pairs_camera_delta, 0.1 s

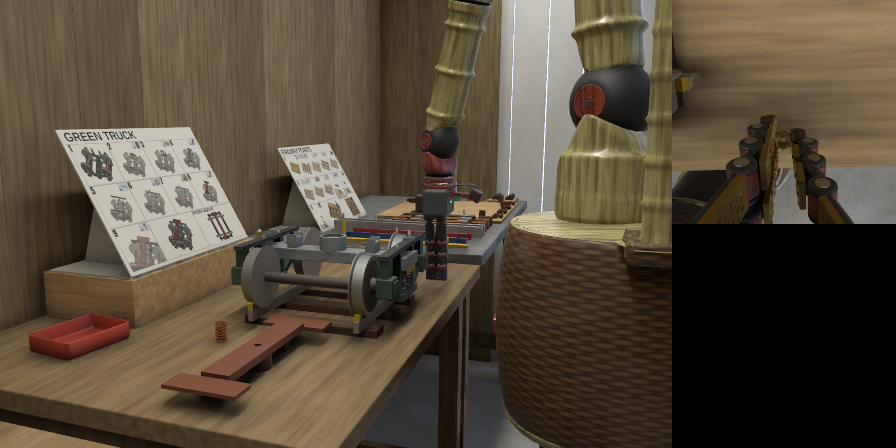R 220 100 1375, 1 99 16, 36 -15 92, 11. Base. Camera 364, -1 -99 -16

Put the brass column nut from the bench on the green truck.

position x=+0 y=-3 z=-1 rotation rx=-0.2 ry=+0.0 rz=-0.1 grip=-4 | base forward=+0 left=+0 turn_left=+0.0
